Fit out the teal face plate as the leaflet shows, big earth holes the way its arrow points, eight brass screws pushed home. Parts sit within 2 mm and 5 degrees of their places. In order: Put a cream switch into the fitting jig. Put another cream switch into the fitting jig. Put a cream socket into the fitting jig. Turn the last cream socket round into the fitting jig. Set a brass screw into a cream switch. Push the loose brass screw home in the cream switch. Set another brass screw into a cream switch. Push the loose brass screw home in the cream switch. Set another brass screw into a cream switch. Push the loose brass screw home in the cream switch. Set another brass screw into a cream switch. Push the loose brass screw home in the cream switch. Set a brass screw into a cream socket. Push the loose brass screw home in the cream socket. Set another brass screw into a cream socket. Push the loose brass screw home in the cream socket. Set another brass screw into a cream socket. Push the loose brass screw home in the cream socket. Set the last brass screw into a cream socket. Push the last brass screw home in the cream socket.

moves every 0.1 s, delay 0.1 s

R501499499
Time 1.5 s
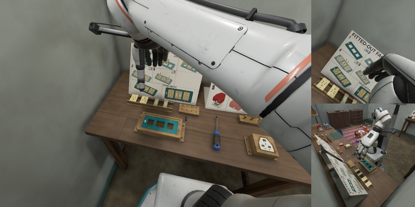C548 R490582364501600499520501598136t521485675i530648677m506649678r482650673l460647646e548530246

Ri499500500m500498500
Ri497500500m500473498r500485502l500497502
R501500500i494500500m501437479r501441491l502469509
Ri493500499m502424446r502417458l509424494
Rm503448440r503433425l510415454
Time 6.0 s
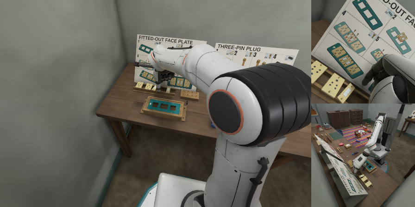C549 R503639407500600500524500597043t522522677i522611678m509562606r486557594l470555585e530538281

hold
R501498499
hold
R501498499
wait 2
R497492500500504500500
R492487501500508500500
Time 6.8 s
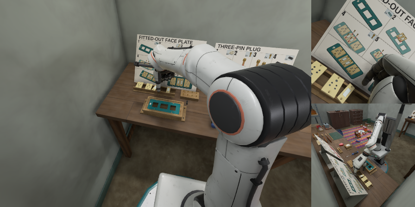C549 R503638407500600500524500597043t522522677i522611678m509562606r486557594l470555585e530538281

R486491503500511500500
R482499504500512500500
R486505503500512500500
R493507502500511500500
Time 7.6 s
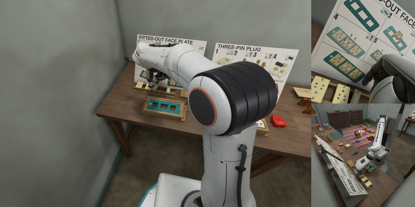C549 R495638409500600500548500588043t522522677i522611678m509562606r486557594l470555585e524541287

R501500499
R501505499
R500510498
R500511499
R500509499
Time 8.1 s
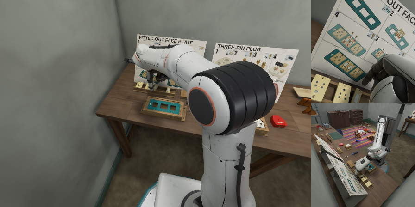C549 R495641409500600500547500588043t522522677i522611678m509562606r486557594l470555585e524542288

R501506499
R501504499
R501502499
R501500499500501500500
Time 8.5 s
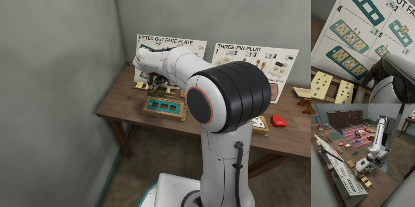C549 R495644409500600500547500588043t522522677i522611678m509562606r486557594l470555585e523542288

hold
Rt500504500i500498500
Rt500506500i500496500
Rt499506500
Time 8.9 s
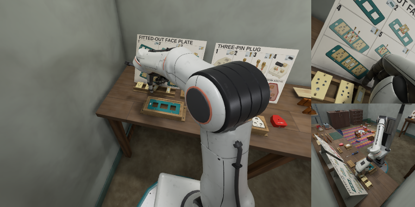C549 R495644409500600500548500588040t522524677i522610678m509562606r486557594l470555585e523542288

Rt499505500i499496500
Rt500504500i500496500
Rt500504500
Rt500499500i500496501
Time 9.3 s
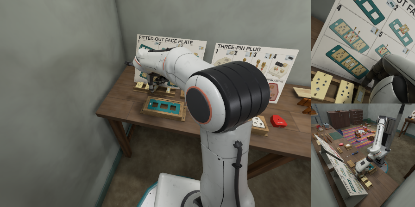C549 R495644409500600500548500588033t521529677i521606678m509562606r486557594l470555585e523542289

hold
Rt501504500i500498500m500500499r500500499l500500499
Rt501510499i500496499m500500496r500501496l500501497
Rt501513498i501493498m500499495r500500496l501500496
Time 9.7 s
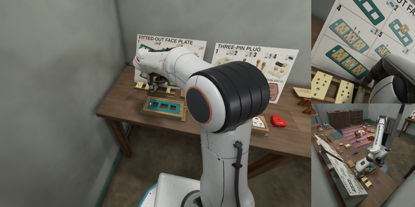C549 R495644409500600500548500588033t521529677i522603679m509562605r486557594l470555585e523542289

Rt501510498m500500495r500500496l501501496
Rt501512498i501490498m500500495r500500496l501501496
Rm500500496r500500496l501501496
Rm500500496r500501496l500501497
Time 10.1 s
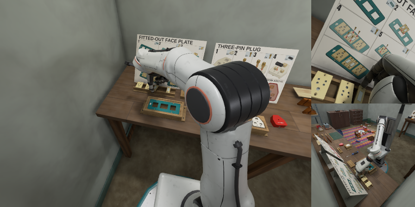C549 R495644409500600500548500588030t521531677i522603678m509562598r486557588l470557579e523542289

R501498499m500500496r499501496l500501497
R501491499m500500496r499501496l500501497
R501483498t500511498m501500496r499501496l500501497
R502476492500497500500
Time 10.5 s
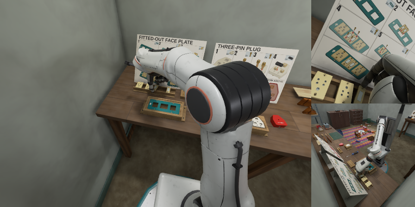C549 R495642409500600500548500588029t521532677i522603678m509561593r486558582l470558575e524541287

R504476483500495500500m500502497r500502498l500501498
R508485469500494500500
R511495458500494500500
R512499454500494500500r499502499
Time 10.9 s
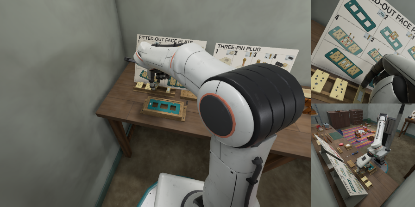C549 R497634401500600500542500591030t521532677i522603678m509563589r486560580l469559573e528538279

R512499453500495500500
R511500456499495500500
R511500458499494500500
R509500466499494500500
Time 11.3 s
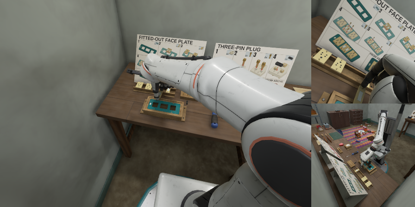C549 R509633379500600501534499594030t521532677i522603678m509563589r485561579l469559572e544531255

R507500473498494500500
R505503482498495500500
R503504491499496500500
hold
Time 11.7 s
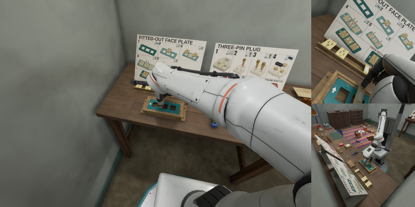C549 R511633370500600501526499596030t521532677i522603678m509563589r485561579l469559572e547531248

R501500499
hold
hold
hold
hold
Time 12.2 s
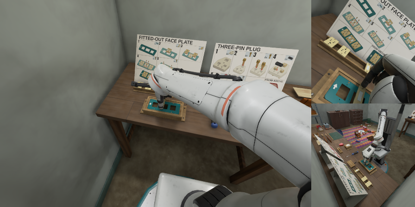C549 R511634369500600500525500597030t521532677i522603678m509563589r485561579l469559572e547531247

R500500500
hold
R501500500
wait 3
R500500499
R500502499
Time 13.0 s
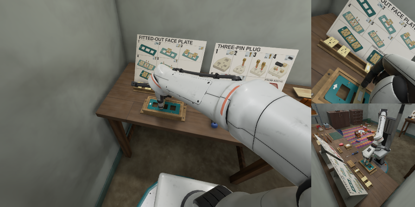C549 R511634369500600500525500597030t521532677i522603678m509563589r485561579l469559572e547531248

R501504499
R501505499
R501505499
R501504500
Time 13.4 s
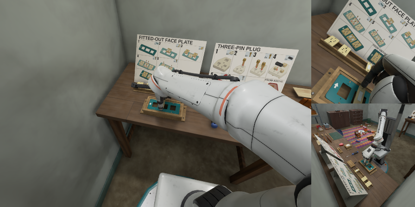C549 R511636369500600500525500597030t521532677i522603678m509563589r485561579l469559572e547531248

R501503500
R500502500
R500501499
hold
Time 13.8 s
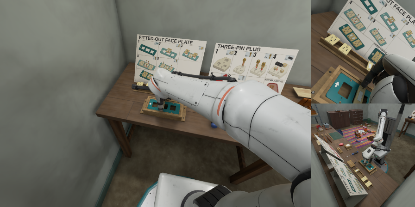C549 R511638369500600500525500597030t521532677i522603678m509563589r485561579l469559572e547531249

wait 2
R500500500
hold
R500499500
Rt501508499i500493499
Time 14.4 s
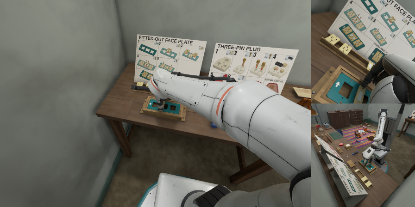C549 R511638369500600500525500597030t521532677i522603678m509563589r485561579l469559572e547531249

Rt500503500i500497500
Rt500499500i500501500
Rt500499500
Rt500498500i500502500
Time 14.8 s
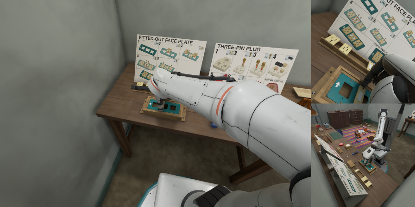C549 R511638369500600500525500597033t521530677i521605678m509563589r485561579l469559572e547531249

Rt500498500i500502500
Rt500498500i500502500
Rt500496500m500499506r500497504l501497503
Ri500499500
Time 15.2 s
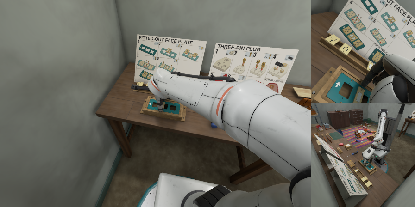C549 R511638369500600500525500597035t520528677i521607678m509563591r485560580l469559573e547531249

Ri500499500r500499502
Rt500496500r501501502l500501502
R500494499t501496500
R501488500t501494500i500502500r500500501
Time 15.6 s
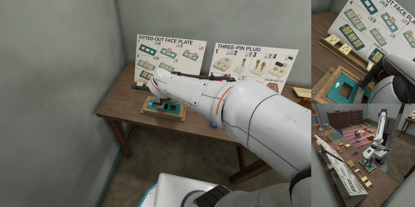C549 R511638369500600500525500597036t521527677i521606678m509562595r486559584l469557576e547531249

R503487506t501493500i500504500m500499505r499499503l501499503
R506490514t500497500i500504500m500499507r499500504l501498505
R509494524i500503500m500500507r500501505l501499505
R512497531m500500505r500500503l501499504
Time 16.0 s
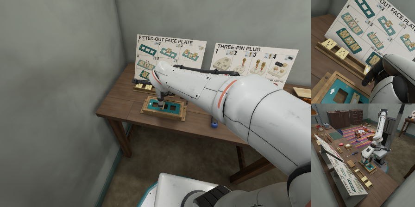C549 R512633373500600500525500597044t522521677i521610678m509561601r486559588l469556580e546531250

R513499536t500501500r500500503
R513499538m500500502r500499502l500500502
R514499538r500499502
R514499537r500499502
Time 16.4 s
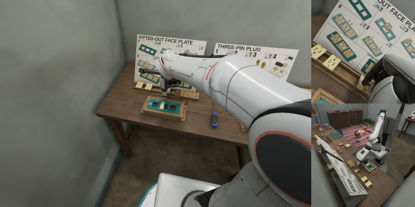C549 R519633392500600499524501597043t521522677i521611678m509562605r486558592l469556584e542532265

R512500532r500499502
R510502526
R507506516
R503508507501499500500
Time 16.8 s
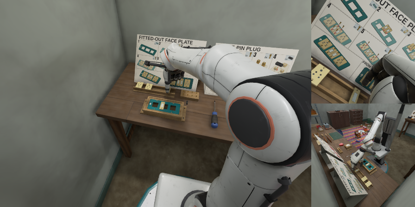C549 R516636403500600499524501597043t521522677i521611678m509562605r486557594l469556584e534535274

R501505502
R501501499
hold
hold
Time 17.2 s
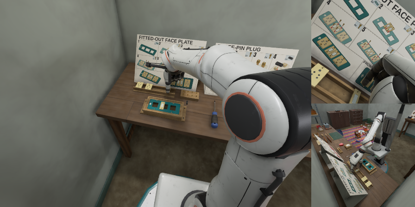C549 R516638404500600499523501597043t521522677i521611678m509562605r486557594l469556584e534536276

R500505499
R499511499
R500513499
R500510499501500500500
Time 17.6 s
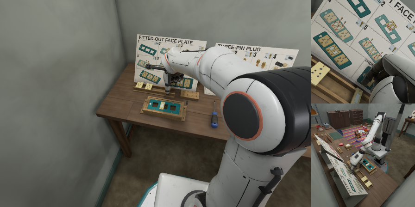C549 R516642404500600499523501597043t521522677i521611678m509562605r486557594l469556584e534536278

R501507499
R501504499
R501502499
hold
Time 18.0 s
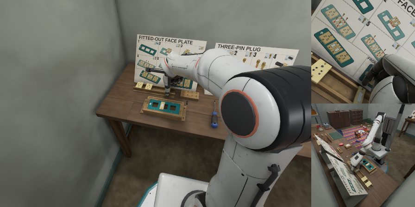C549 R516644404500600500523500597043t521522677i521611678m509562605r486557594l469556584e534537278

hold
Rt500504500i500497500
Rt500506500i500495500
hold
Rt500505500i500496500
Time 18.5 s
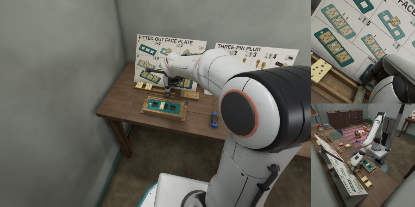C549 R516644404500600500523500597037t522526677i521607678m509562605r486557594l469556584e534537278

Rt500504500i500496500
Rt500504500i500496500
Rt499500500i500496500
Rt500503500i500497500r500500499
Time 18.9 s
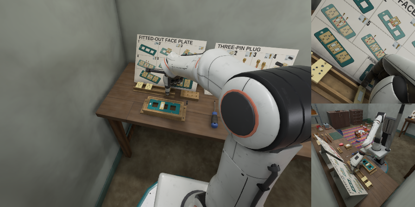C549 R516644404500600500523500597032t521529677i521604678m509562605r486557594l469556584e534537278

Rt501507499i501494499m500500496r500500497l501500497
Rt501511498i501491498m500499495r500500496l501501496
R500498499m500500495r500500496
R500491499t501511498i501490498m500500495r500500496l501501496
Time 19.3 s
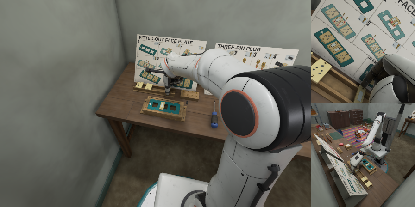C549 R516644404500600500523500597030t521531677i522603678m509561601r486557590l470556581e534537278

R501483498i501490499m500500496r500500496
R500477494m500500496r500501496l501501497
R499475488m500500496r500501496l500501497
R497483475m500500496r500501496l500501497
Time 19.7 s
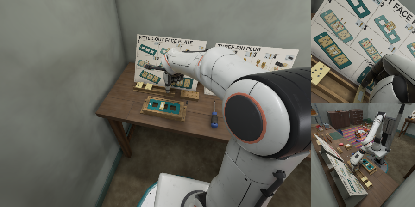C549 R516638403500600500524500597030t522531676i522603678m509561596r486557586l470557578e534536275

R495492462m500500496r500501496l500501497
R494499457
R494500456m500502498r499502498l500501498
R494500457
